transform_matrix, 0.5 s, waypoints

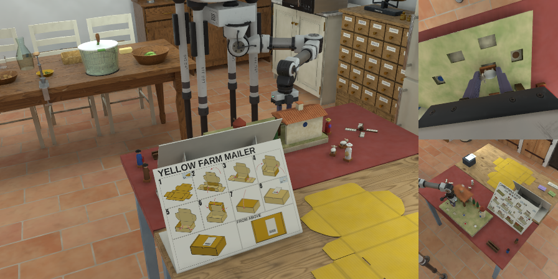R 632 21 69, -1 -1 -100, 4 100 -1, 34. Base. Camera 2069 -923 847, -82 33 -46, 40 92 -5
matrix: -0.999 0.038 -0.011 0.632 0.038 0.999 -0.007 0.021 0.011 -0.007 -1.000 0.069; gripper: 0.034
base: 0.000 0.000 0.000

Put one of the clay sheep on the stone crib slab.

matrix: -0.999 0.036 -0.010 0.634 0.036 0.999 -0.007 0.022 0.009 -0.007 -1.000 0.060; gripper: 0.024
